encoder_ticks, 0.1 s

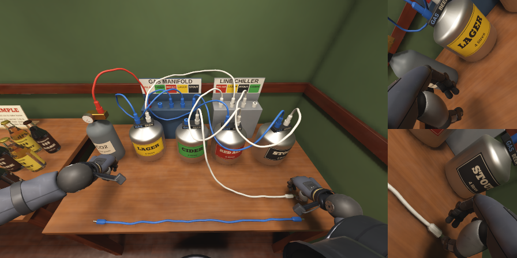R joints -40 17 43 124 35 -55 -17, 275 -514 61, 4 -25 -97, 99 -15 8, 23, tips 15 28 124, 24 66 125, 7 65 125, -10 40 66, -21 39 60. L joints 71 57 -94 120 27 -65 60, 522 219 150, 14 21 -97, -96 28 -8, 23, tips 15 -28 124, 24 -66 125, 7 -66 125, -10 -40 66, -21 -39 60. Torso joints 705. Base. Camera 130 -22 683, 71 -20 -68, -27 -96 0
1591,2241,2535,3457,2449,1427,1852,23,15,28,124,24,66,125,7,65,125,-10,40,66,-21,39,60,2858,2694,983,3417,2358,1306,2729,23,15,-28,124,24,-66,125,7,-66,125,-10,-40,66,-21,-39,60,705,0,0,2048

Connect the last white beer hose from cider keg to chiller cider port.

1624,2215,2502,3428,2392,1444,1864,23,15,28,124,24,66,125,7,65,125,-10,40,66,-21,39,60,2858,2694,983,3418,2358,1306,2729,23,15,-27,124,23,-66,125,7,-66,125,-10,-40,66,-21,-39,60,705,0,0,2048
